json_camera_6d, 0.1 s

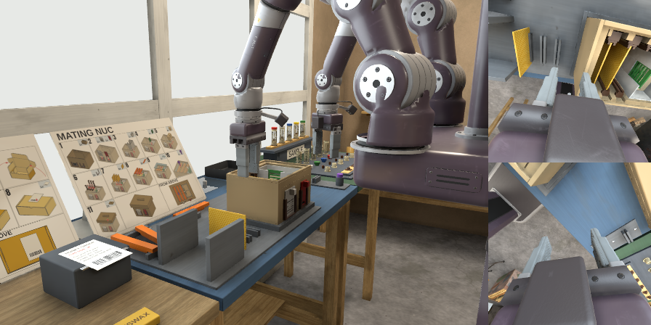R 258 -33 1188, 1 98 21, -47 -18 87, 70. L 11 19 954, 1 98 22, 54 -19 82, 40. Base. Camera 379, -1 -98 -21
{"right": {"position": [0.258, -0.033, 1.188], "rotation": [-0.885, 0.107, -0.454, -0.466, -0.181, 0.866], "gripper": 0.070}, "left": {"position": [0.011, 0.019, 0.954], "rotation": [-0.843, -0.111, 0.527, 0.538, -0.190, 0.821], "gripper": 0.040}, "base": [0.000, 0.000, 0.000]}

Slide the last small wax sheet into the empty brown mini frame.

{"right": {"position": [0.258, -0.033, 1.188], "rotation": [-0.885, 0.108, -0.454, -0.466, -0.182, 0.866], "gripper": 0.070}, "left": {"position": [-0.012, 0.027, 0.910], "rotation": [-0.846, -0.108, 0.521, 0.533, -0.187, 0.826], "gripper": 0.040}, "base": [0.000, 0.000, 0.000]}
